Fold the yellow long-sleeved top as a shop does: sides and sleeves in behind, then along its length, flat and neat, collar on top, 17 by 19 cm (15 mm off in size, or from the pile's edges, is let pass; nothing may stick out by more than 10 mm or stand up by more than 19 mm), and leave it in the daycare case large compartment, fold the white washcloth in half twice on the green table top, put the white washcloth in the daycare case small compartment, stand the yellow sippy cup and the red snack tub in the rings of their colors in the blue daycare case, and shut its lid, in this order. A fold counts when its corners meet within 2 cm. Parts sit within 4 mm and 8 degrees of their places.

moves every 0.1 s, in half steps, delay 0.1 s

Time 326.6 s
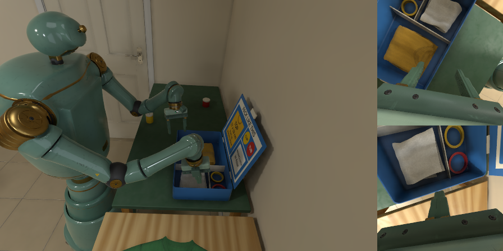C536 R521675392524597502597476498000e442644371 L493662458512595471406501465071e431654495

R514512515498500497500 L497498510494466495500
R515514516 L497498510492466493503
R515518516499500496500 L497498510492468493500
R514520515 L500498510495468494500
R513524513 L500498510495466494500
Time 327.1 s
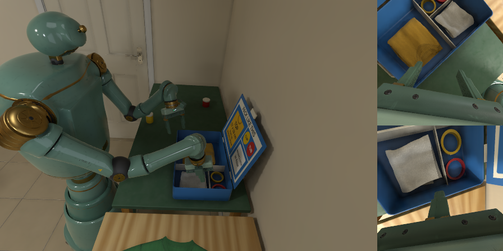C536 R525679396526596501596474499000e443642377 L492662461526592470421502438078e424659487

R513526513500500497500 L500500510494466495505
R511528511499500496500 L500498510492466493500
R510528513 L502498509494466492500e474508449
R509524508 L500498507495468494500e476506453
R509522508500500497500 L502498506496472495500
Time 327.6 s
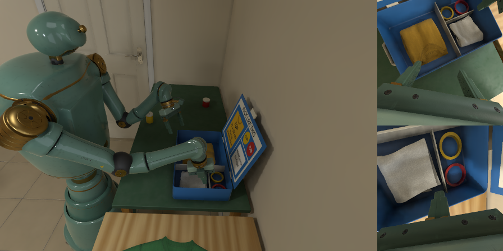C536 R529687400528596500596472499000e444641380 L492662464540588474444501417083e417662475

R505516506 L502500506498478497500
R502512506499500498500 L501498504498486497503e490500487
R501506502 L500498503499492498500
hold
hold
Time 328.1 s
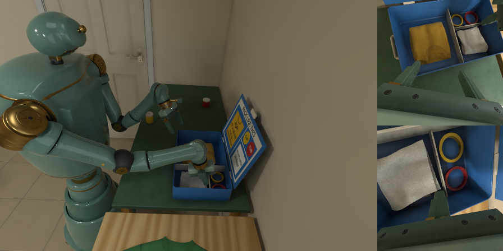C536 R530690401529596500596471499000e444640381 L493661465545587478457500410086e414662470

L499500498
hold
hold
hold
R495502496497500500500
R492504493493500498500
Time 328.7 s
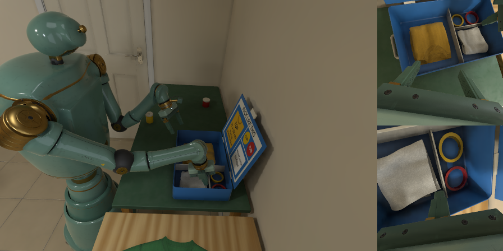C536 R530690401529596499596471499000e444640381 L493662465545587478457500410086e414662470

R490508490489500499500
R487512487484500499500
R486516485483500498500
R486516485483500498500
R487518487486500498500
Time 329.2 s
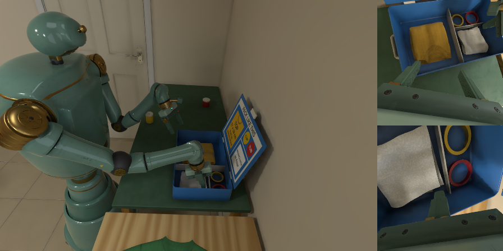C536 R527693397531594487595469503000e441643382 L493662465545587478457500410086e414662470

R489520489487500500500
R490522490490500500500
R493520490493500500500
R494518492494500502500
R496512495496500501500
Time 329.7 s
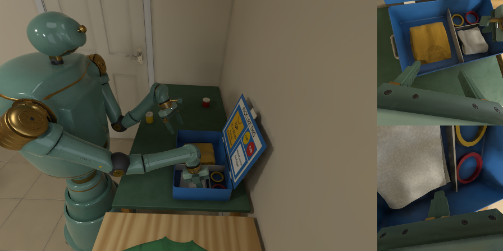C536 R525699395530593479595470505000e439644382 L493662465545587479457500410086e414662470

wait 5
R498500501
hold
hold
hold
R500500500
R499504498
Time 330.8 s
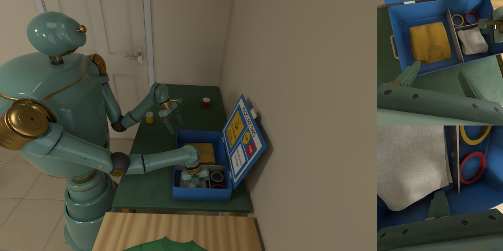C536 R524700395530593478595470505000e439644382 L493662465545587478457500410086e414662470

R499506498
R499506498
R499506498
R499506498
R497506500e502500493
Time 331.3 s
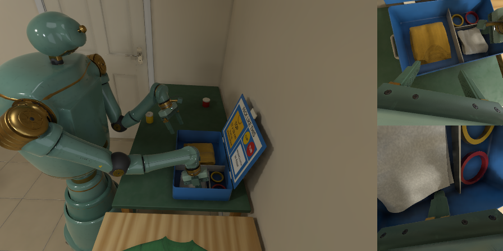C536 R524702394530593478595470505000e439644382 L493662465545587478457500410086e414662470

R498506501
R499506498
R500506500
R500506500
R500506500
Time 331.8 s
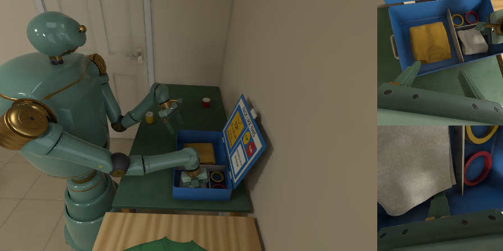C536 R524703394530593478595470506000e440644382 L493662465545587478457500410086e414662470

R499506498
R498508501
R500498500
hold
R499500498
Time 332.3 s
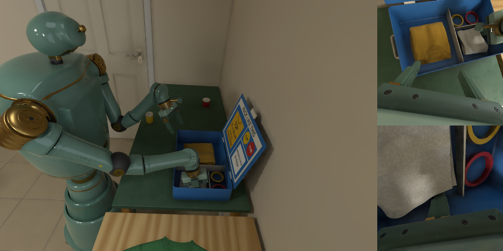C536 R524704395530593478595470506000e440644382 L493662465545587478457500410086e414662470

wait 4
R500500500
hold
R500502500
R502502499
R503500500
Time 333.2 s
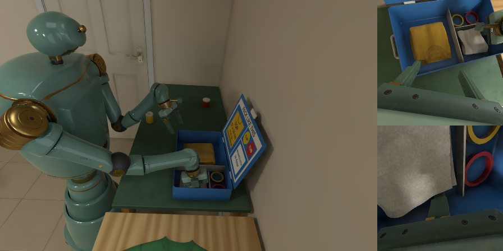C536 R524704395530593478595470506000e440644382 L493662465545587479457500410086e414662470

R507500502
R508500501
R507500502
R507500502
R507498502
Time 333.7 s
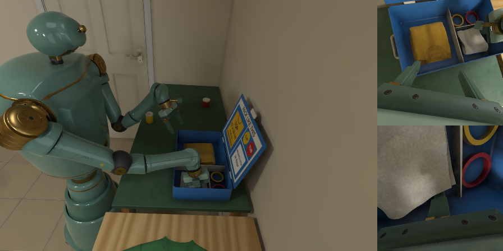C536 R526704395530593478595470506000e442641383 L493662465545587479457500410086e414662470

R507500502
R507500502
R510498503
R507498502
R507498502
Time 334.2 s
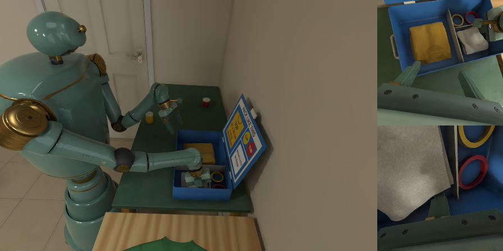C536 R528704395530593478595470506000e445638383 L493662465545587479457500410086e414662470

R507500502
R508500501
R508500501
R508500501
R508500501
